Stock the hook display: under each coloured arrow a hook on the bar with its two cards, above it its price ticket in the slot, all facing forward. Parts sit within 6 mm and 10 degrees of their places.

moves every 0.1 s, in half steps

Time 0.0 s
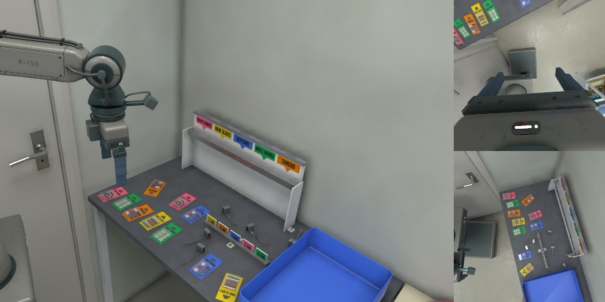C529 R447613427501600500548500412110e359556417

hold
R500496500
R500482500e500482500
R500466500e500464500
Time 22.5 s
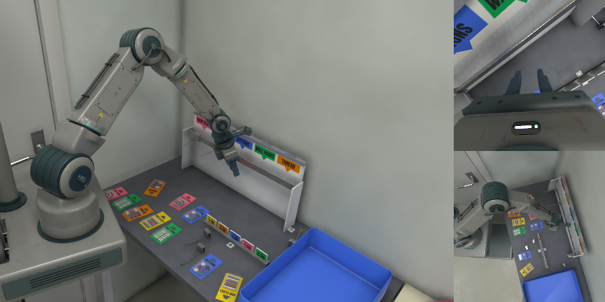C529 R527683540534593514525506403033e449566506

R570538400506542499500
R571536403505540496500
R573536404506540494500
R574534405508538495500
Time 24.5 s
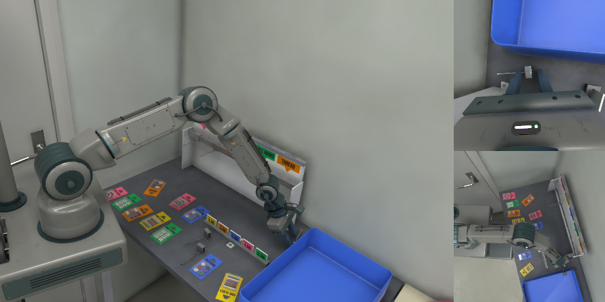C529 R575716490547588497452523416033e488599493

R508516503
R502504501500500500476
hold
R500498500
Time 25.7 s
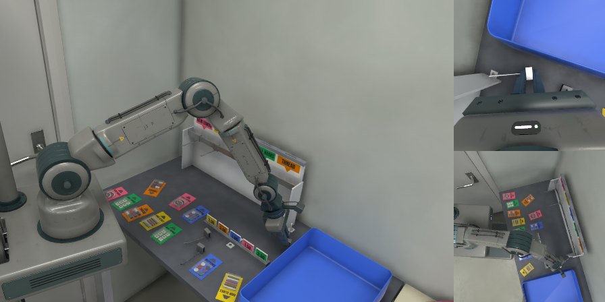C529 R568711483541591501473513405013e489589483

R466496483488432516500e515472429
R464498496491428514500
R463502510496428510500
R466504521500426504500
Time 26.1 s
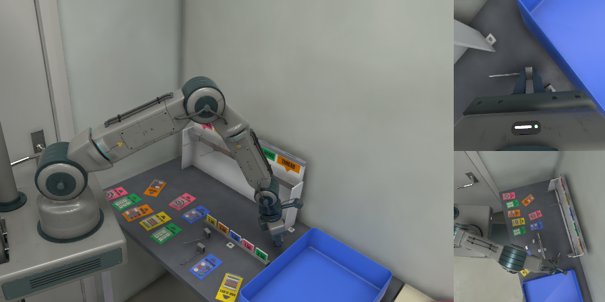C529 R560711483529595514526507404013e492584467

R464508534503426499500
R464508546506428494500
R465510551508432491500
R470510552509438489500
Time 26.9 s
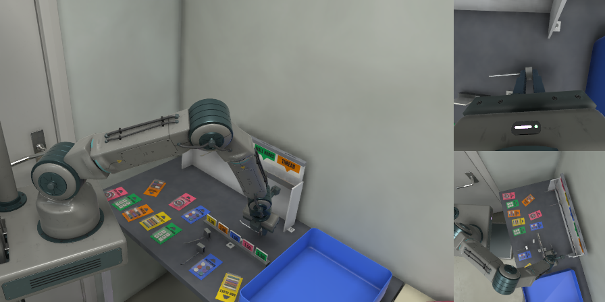C529 R550714498520590538584505445013e498590444

hold
hold
R501506498
R500512500497500501500
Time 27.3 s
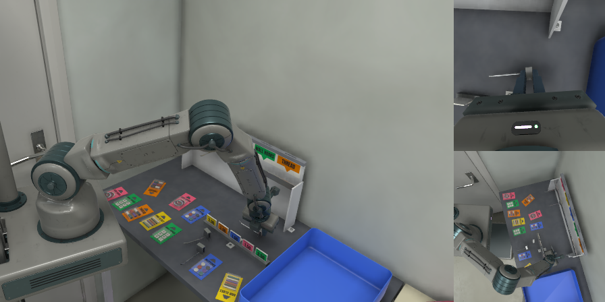C529 R550715497520591537584504445013e498590444

R500514500494500498500
R499512502494500498500
R500508500
R500504500500500500530
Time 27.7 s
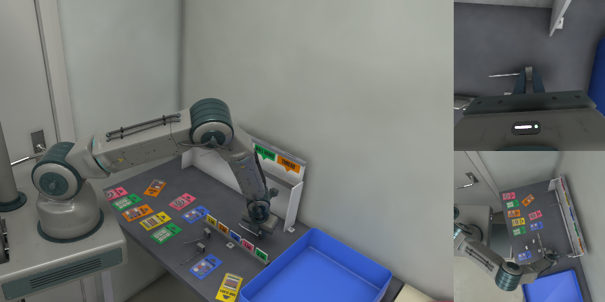C529 R550717498520592535584502445016e498591448

R500500500500500500500
hold
hold
R501498498
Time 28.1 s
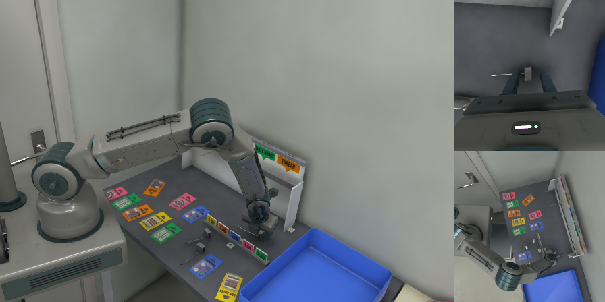C529 R550717498520592535584502445043e498591448

R499486497
R497472498499502502500
R497470498498510506500
R497476498498522515500
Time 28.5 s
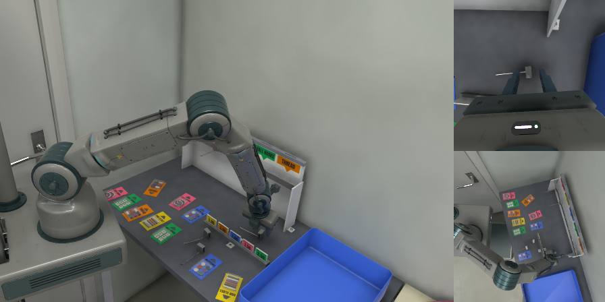C529 R549712497519593533581504441043e497587449

R498484499494542525500
R499490502491558532500
R500492504487568532500
R501496503484574525500
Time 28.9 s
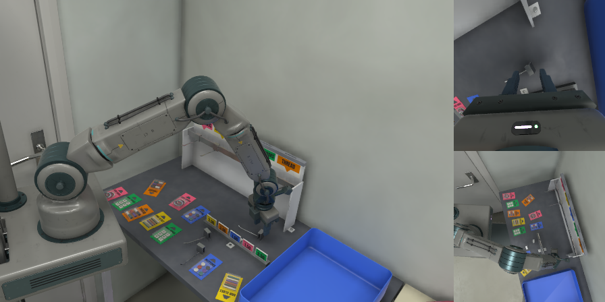C529 R549710498509598520544513411043e493584466

R501496503483576513500
R499498502481578504500
R500498500481578493500
R502498501482576484500
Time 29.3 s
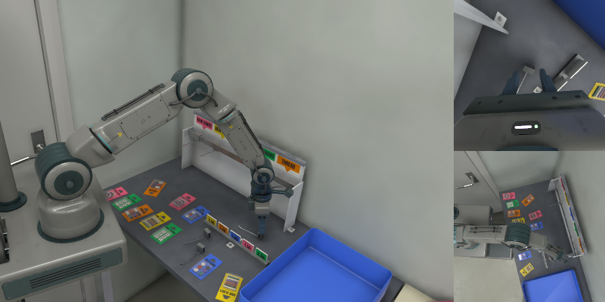C529 R549709498515599500487502401043e484585489

R499496502483572478500
R499496502487566475500
R500496500491550477500
R501498498494532484500
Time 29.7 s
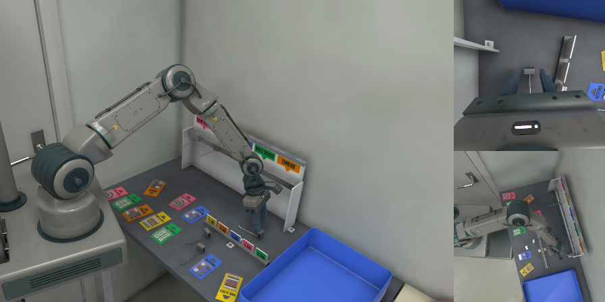C529 R549708499527595483447500415043e471591509

R500500500498516492500
R500502500499504497500
hold
R500500500
hold
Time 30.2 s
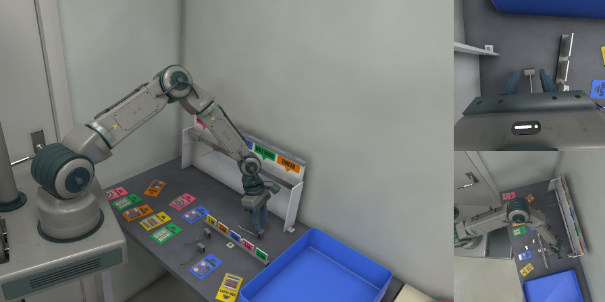C529 R549709499529594481443501418043e469593512

R499508502
R499518502
R497526501
R497528501498498499500
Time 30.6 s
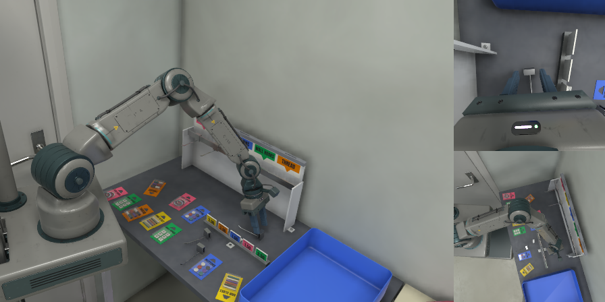C529 R548713499529594481444501417043e470595512

R499524502
R499520502
R500512500
R500504500500500500460
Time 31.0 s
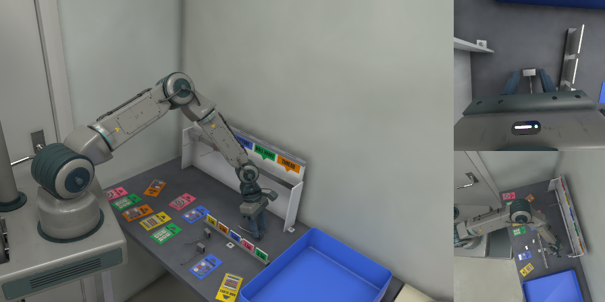C529 R548716500529594481444500417043e470598513

R500500500500500500460
R500500500500500500469
hold
R500496500
R500480500
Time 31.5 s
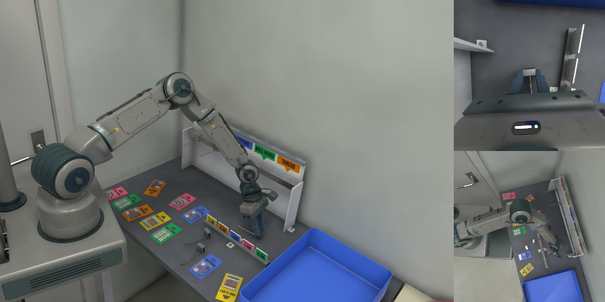C529 R548716500529594481444500417026e470598513

R499460502
R495438508501494503500
R488422519500486504500
R476418542501472506500
